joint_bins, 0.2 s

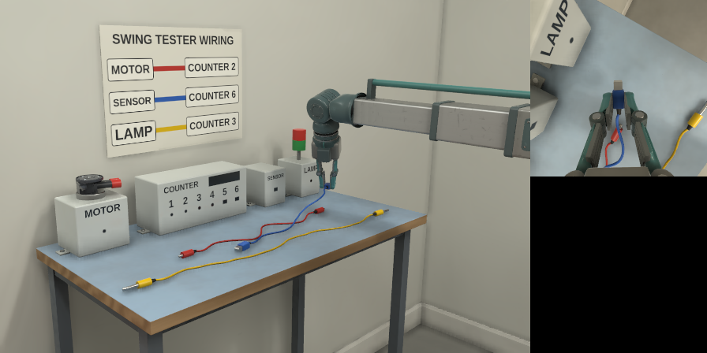R joints -5 91 138 181 -18 -83 64, 866 -4 67, 18 -29 -94, -86 -52 0, 15. Torso joints 571. Base. Camera -83 1112 426, 71 -66 -23, -68 -73 0

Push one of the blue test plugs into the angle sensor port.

126 131 126 126 133 133 102 1 128 128 128 128
